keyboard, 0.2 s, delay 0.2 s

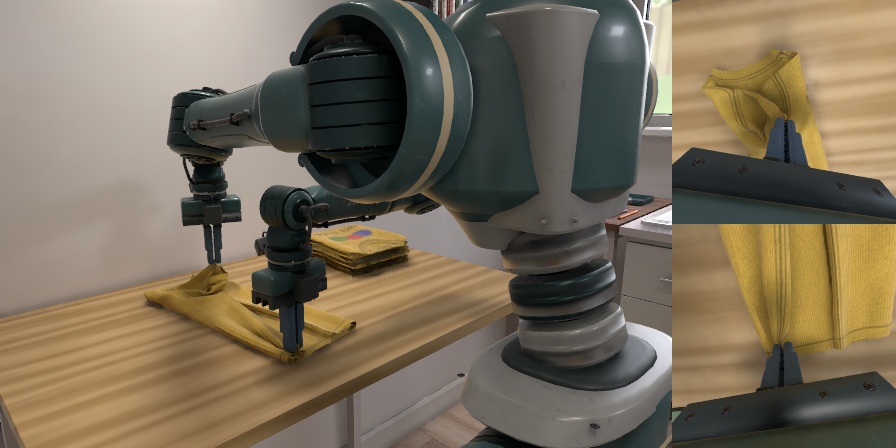R -74 360 743, 0 100 0, 67 0 74, 3. L -250 304 1009, -2 100 0, 95 1 32, 3. Base. Camera 1186, -1 23 97, 100 2 0

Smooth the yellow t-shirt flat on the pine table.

R> z2 L> a10 r12 s15 q3
